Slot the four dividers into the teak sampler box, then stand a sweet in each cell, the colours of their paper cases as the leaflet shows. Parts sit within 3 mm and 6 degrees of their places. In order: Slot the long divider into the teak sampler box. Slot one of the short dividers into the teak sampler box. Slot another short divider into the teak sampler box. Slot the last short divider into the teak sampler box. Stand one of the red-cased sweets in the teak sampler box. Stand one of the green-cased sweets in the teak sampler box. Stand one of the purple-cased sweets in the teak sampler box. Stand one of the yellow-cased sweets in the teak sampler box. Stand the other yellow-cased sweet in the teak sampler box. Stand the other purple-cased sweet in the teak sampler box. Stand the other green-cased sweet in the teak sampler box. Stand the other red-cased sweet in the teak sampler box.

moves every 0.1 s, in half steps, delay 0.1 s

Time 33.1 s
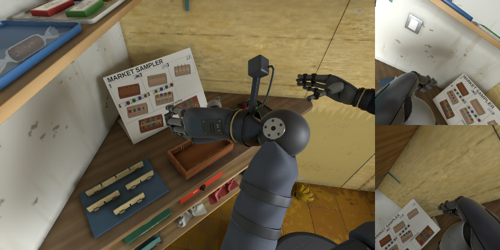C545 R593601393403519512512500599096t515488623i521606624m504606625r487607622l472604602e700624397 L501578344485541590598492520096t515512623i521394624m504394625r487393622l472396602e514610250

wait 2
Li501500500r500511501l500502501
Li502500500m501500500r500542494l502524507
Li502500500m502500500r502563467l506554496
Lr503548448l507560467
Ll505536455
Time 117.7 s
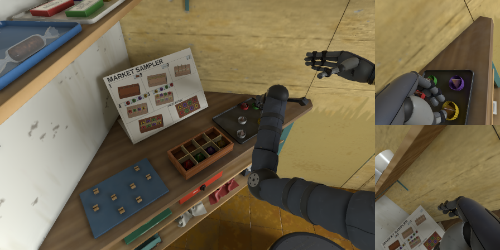C545 R593581393403519512512500599096t515488623i521606624m504606625r487607622l472604602e693612402 L580659423495600505480504402014t515468625i523439625m506439626r490460566l479461560e552641328

L499524498
L499526498498502501500
L500520500
L500512500
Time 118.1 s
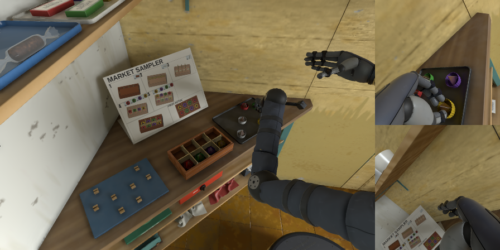C545 R593581393403519512512500599096t515488623i521606624m504606625r487607622l472604602e693612402 L580663423495600504478503402014t515468625i523439625m506439626r490460566l479461560e552642327

hold
hold
Lt500494500i500504500m500505500
Li500505500m500506500
Lt500493500i500506500m500506500
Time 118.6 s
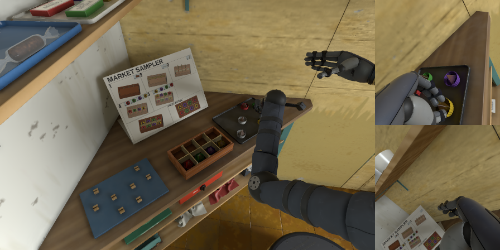C545 R593581393403519512512500599096t515488623i521606624m504606625r487607622l472604602e693612402 L580664423495600504478503402008t515465625i523441626m506442626r490460566l479461560e552643326

Lt500494500i500506500m500506500
Lt500494499i500506499m500506499
Lt501493498i500503499m500504498r500500499l500500499
Lt501493498r500500497l500500497
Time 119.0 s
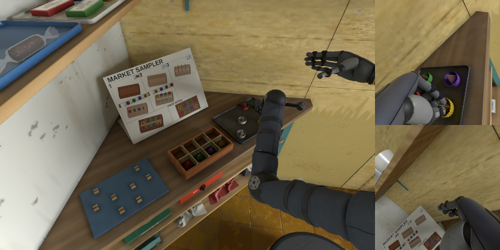C545 R593581393403519512512500599096t515488623i521606624m504606625r487607622l472604602e693612402 L580664423495600504478503402000t515460625i524447626m506447626r490460566l479461560e552643326

hold
L500498500t500495498i499502499r500500497l500500497
L500486500i499503499
L500470500
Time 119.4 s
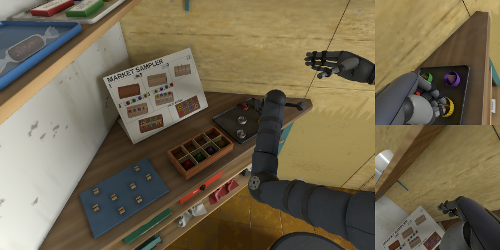C545 R593581393403519512512500599096t515488623i521606624m504606625r487607622l472604602e693612402 L580664423495600504478503402000t515459625i524446626m506447625r491460562l479461556e552643326

L492454496502496499500r499499499l500499499
L481446489502492499500
L460446478500488500500
L443450468501482502500
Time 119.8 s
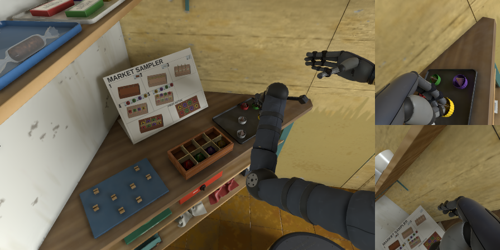C545 R593581393403519512512500599096t515488623i521606624m504606625r487607622l472604602e693612402 L577654422495600505482504402000t515459624i524446626m506447625r490459561l478460555e550640327

L427460461501478502500
L416474454501476502500
L409486451501474502500e452498451
L408496450500476503500
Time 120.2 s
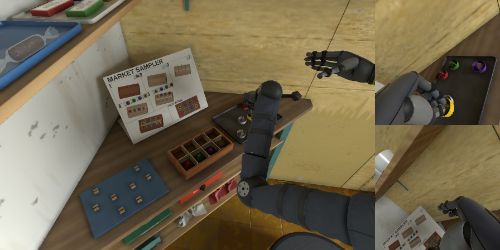C545 R593581393403519512512500599096t515488623i521606624m504606625r487607622l472604602e693612402 L561647413493600505499505400000t515459624i524446626m506447625r490459561l478460555e542639321

L406500451500476503500
L408500450501476502500
L408500450501476502500
L408500450501476502500
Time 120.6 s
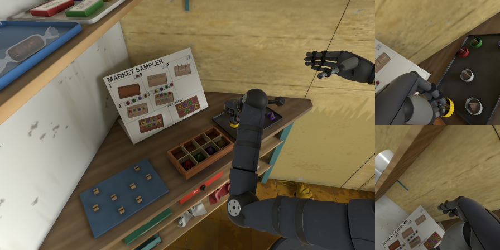C545 R593581393403519512512500599096t515488623i521606624m504606625r487607622l472604602e693612402 L540646402491599505517506402000t515459624i524446626m506447625r490459561l478460555e533639309

L406500451501476502500
L408500450501476502500
L408500450501476502500
L408500450501476504500
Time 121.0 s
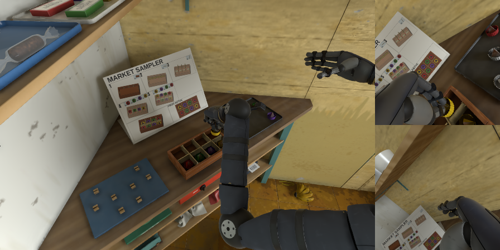C545 R593581393403519512512500599096t515488623i521606624m504606625r487607622l472604602e693612402 L520646391490599504534508406000t515459624i524446626m506447625r490459561l478460555e527639297

L408500450501476504500
L409502451501476502500
L412508452501478502500
L417514455501478502500
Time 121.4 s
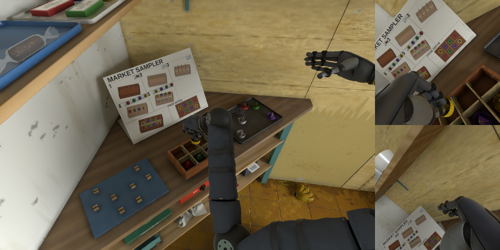C545 R593581393403519512512500599096t515488623i521606624m504606625r487607622l472604602e693612402 L498647379487599503552510415000t515459624i524446626m506447625r490459561l478460555e522636284

L433518463501482502500
L452520474501486502500
L475514487500492503500
hold
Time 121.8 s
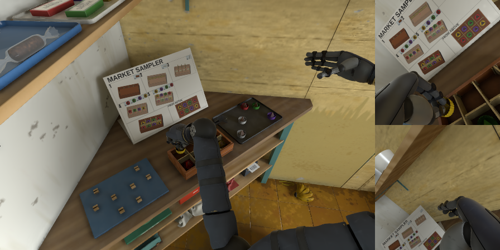C545 R593581393403519512512500599096t515488623i521606624m504606625r487607622l472604602e693612402 L487651373486599503560510421000t515459624i524446626m506447625r490459561l478460555e522636279

L500500500
hold
L500502500
L502512499499500496500
L503524498498502494500
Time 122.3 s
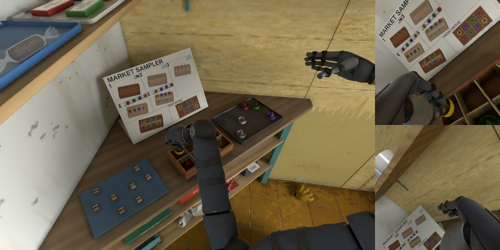C545 R593581393403519512512500599096t515488623i521606624m504606625r487607622l472604602e693612402 L487651373485599502560511421000t515459624i524446626m506447625r490459561l478460555e522636279

L502530499
L502530499499502498500
L502526499
L500522500
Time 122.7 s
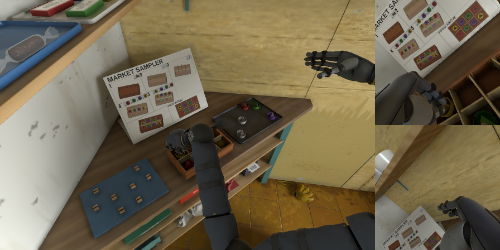C545 R593581393403519512512500599096t515488623i521606624m504606625r487607622l472604602e693612402 L487657373488599501560508420000t515459624i524446626m506447625r490459561l478460555e523637278

hold
L500504500
hold
hold
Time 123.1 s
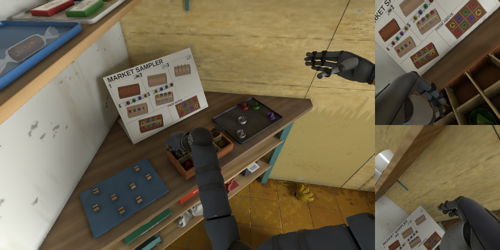C545 R593581393403519512512500599096t515488623i521606624m504606625r487607622l472604602e693612402 L487660373488599501560508420000t515459624i524446626m506447625r490459561l478460555e523638278

hold
Lt500496499m500501499r500499499
Lt500498500i499502500m500501500
L500498500t500499500i500499500m500500501r500501500
L500496500t500501500i500498500m500498500r500501501
Lt500503500i500497500m500497500
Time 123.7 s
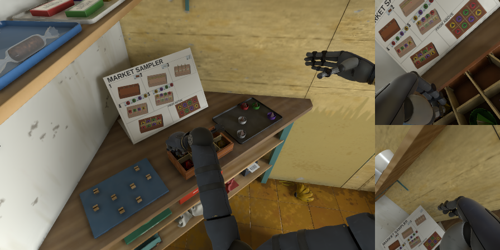C545 R593581393403519512512500599096t515488623i521606624m504606625r487607622l472604602e693612402 L487660373488599501560508420000t515459625i524446626m506447626r490459561l478459555e523638278

Lt500504500i500496500m500496500
L500498500t500507500i500494500m500493500r500500501l500500501
L500494500r500500502l500500502
L502490499i500498500
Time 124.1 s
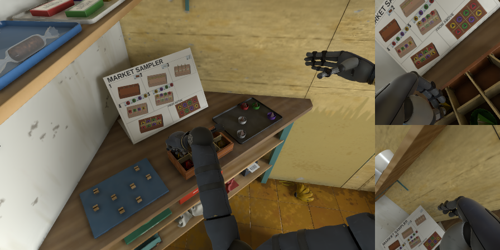C545 R593581393403519512512500599096t515488623i521606624m504606625r487607622l472604602e693612402 L487659373488599501560508420007t515463625i524441626m506442626r490460561l478460555e523638278

L507478502r500500502l500500502
L513462507r500500502
L532456518r500500502
L554464531499502498500r500500502
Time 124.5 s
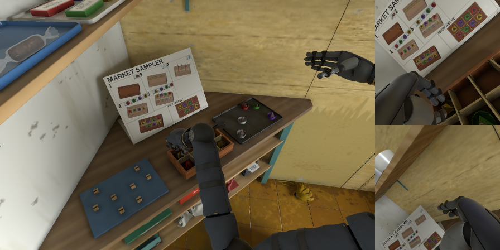C545 R593581393403519512512500599096t515488623i521606624m504606625r487607622l472604602e693612402 L488655373488599501560508420013t515467625i524439626m506439626r490460564l478460558e523637279

L573476542499504498500l501501501
L586484549
L596492555499504498500
L598496555499504498500l500501501
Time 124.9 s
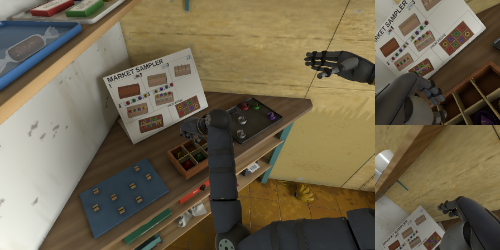C545 R593581393403519512512500599096t515488623i521606624m504606625r487607622l472604602e693612402 L503649382489599501558507419013t515467625i524439626m506439626r490460566l479460559e525638289

L598500555499504498500
L598500555500504497500
L597500554500504497500
L597500554
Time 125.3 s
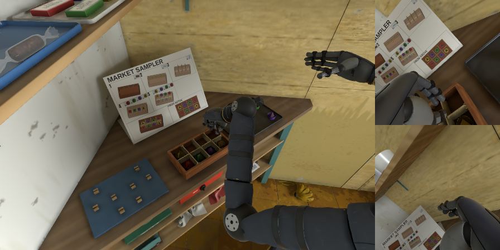C545 R593581393403519512512500599096t515488623i521606624m504606625r487607622l472604602e693612402 L524648394490600501556506417013t515467625i524439626m506439626r490460566l478461560e532641303

L597500554500504500500
L598500555499504498500e545494564
L598500555499504498500
L597500554499504498500
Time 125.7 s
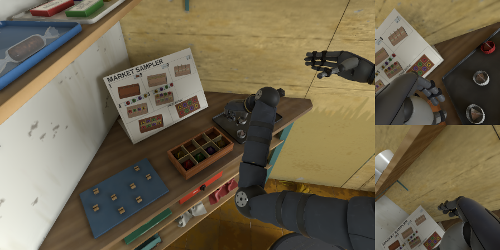C545 R593581393403519512512500599096t515488623i521606624m504606625r487607622l472604602e693612402 L545648405491600501554505416013t515467625i524439626m506439626r490460566l478461560e542642318

L597500554502504499500e547484560
L598498555502504499500e528462559
L596500555500504497500e530456558
L594502553500504497500e548468556
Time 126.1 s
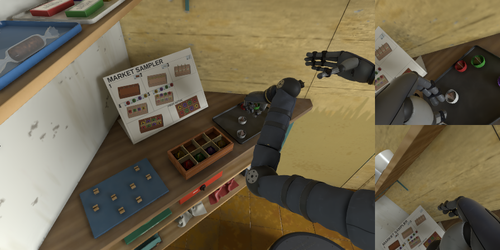C545 R593581393403519512512500599096t515488623i521606624m504606625r487607622l472604602e693612402 L567648417492600500552505414013t515467625i524439626m506439626r490460566l478461560e551637331

L592514550e562484548
L585528548500504500500
L571540539500504500500e550492525
L552546528500504497500e522486516
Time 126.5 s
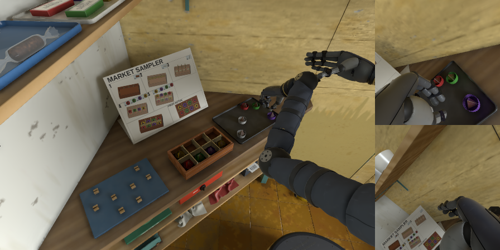C545 R593581393403519512512500599096t515488623i521606624m504606625r487607622l472604602e693612402 L586652429493600500549504413013t515467625i524439626m506439626r490460566l478461560e563632341

L528536516e505486509
L509516505e498494504
L503504500
hold
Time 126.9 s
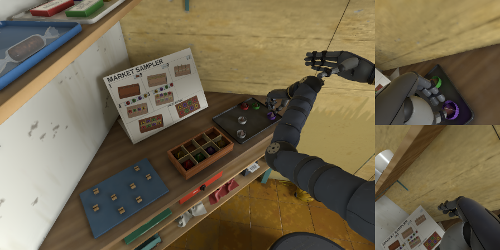C545 R593581393403519512512500599096t515488623i521606624m504606625r487607622l472604602e693612402 L594659433493600500548503412013t515467625i524439626m506439626r490460566l478461560e566630344

hold
hold
L499514498500502500500
L499526498
L497528500500502500500
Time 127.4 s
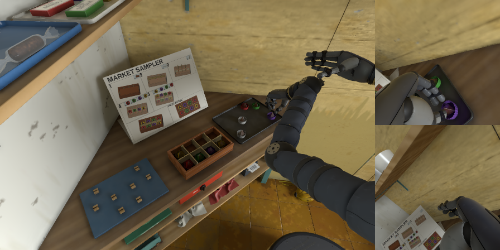C545 R593581393403519512512500599096t515488623i521606624m504606625r487607622l472604602e693612402 L594660433494600500547503412013t515467625i524439626m506439626r490460566l478461560e566630344

L498520501
L500510500
hold
hold
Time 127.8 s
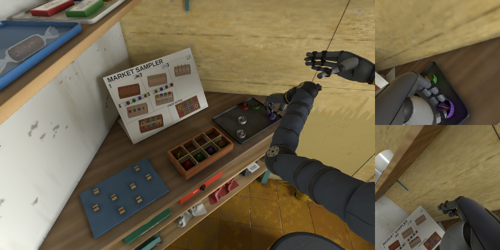C545 R593581393403519512512500599096t515488623i521606624m504606625r487607622l472604602e693612402 L593664433494600500547503412013t515467625i524439626m506439626r490460566l478461560e566632343

Lt500495500i500506500m500505500
Lt500494500m500506500
Lt500494500i500507500m500506500
Lt500494499i500506499m500506499
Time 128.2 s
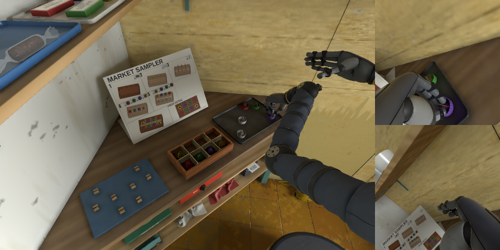C545 R593581393403519512512500599096t515488623i521606624m504606625r487607622l472604602e693612402 L594664433494600500547503412003t515462625i524444626m506443626r490460566l478461560e566632343

Lt500497499i499503499m500501499
Lt501495499i499504499m500503499r500500498l501499499
Li499503499r500500497l501499498
Lr500500497l501500497
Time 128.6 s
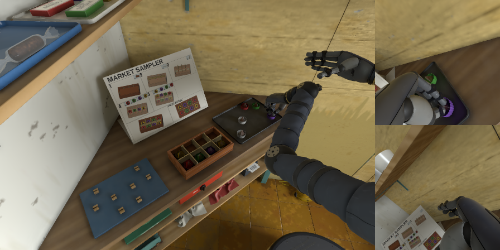C545 R593581393403519512512500599096t515488623i521606624m504606625r487607622l472604602e693612402 L594664433494600500547503412000t515460625i524448626m506446625r490460565l479461559e566632343

L500496500t500495498r500500497l500500497
L500484500r500499498
L499470498r500499498
L491456495
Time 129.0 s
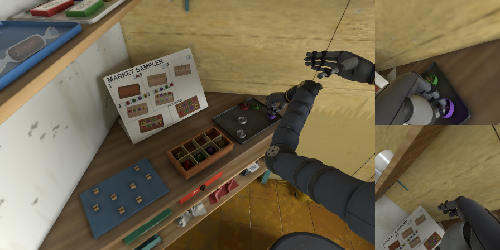C545 R593581393403519512512500599096t515488623i521606624m504606625r487607622l472604602e693612402 L594662433494600500547503412000t515459624i524448626m506446626r490459562l479460556e566632343

L479446489501498502500
L457444477501496502500
L453458476
L473480485
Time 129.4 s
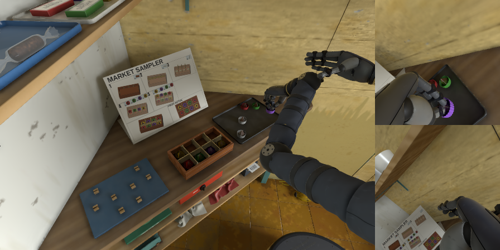C545 R593581393403519512512500599096t515488623i521606624m504606625r487607622l472604602e693612402 L587651429493600501548504412000t515459624i524448626m506446626r490459561l479461556e562629343

L495496496
hold
hold
R510484487 L468490482500498503500e470496488
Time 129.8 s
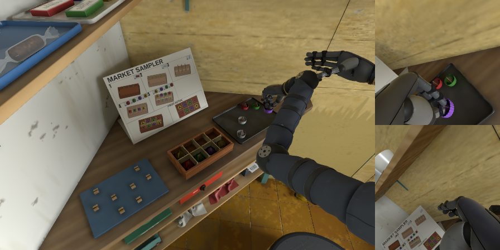C545 R593581393403519512512500599096t515488623i521606624m504606625r487607622l472604602e693612402 L586650428493600501548504412000t515459624i524448626m506446626r490459561l479461556e559629342

R522466473 L433482463500496503500
R529454462 L412482452501496502500
R531450458 L406488447501496502500
R527458466e485460509 L401492448501494502500
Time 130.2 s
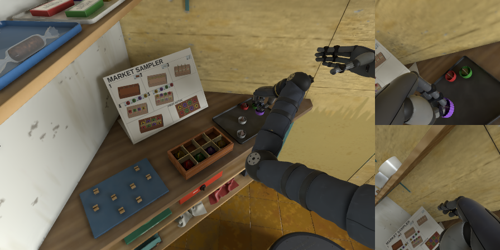C545 R598574387403519512512500599096t515488623i521606624m504606625r487607622l472604602e691608403 L571647421491600501550506414000t515459624i524448626m506446626r490459561l479461556e550629336

R518472478 L401496448500494503500
R510486490 L401500448500494503500
L401500448500496503500e439498431
L403500446501496502500e442492428
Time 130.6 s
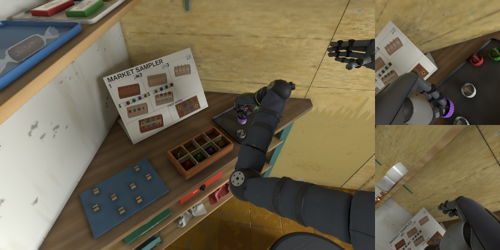C545 R602569383403519512512500599096t515488623i521606624m504606625r487607622l472604602e688602405 L550646409490599502554507416000t515459624i524448626m506446626r490459561l479461556e536631323

L401500448501494502500e448492426
R500500500 L402500445500494503500e455490429
L403500446500494503500t501496499i500501500m500503498l500499499e458488426
L401500448501496504500
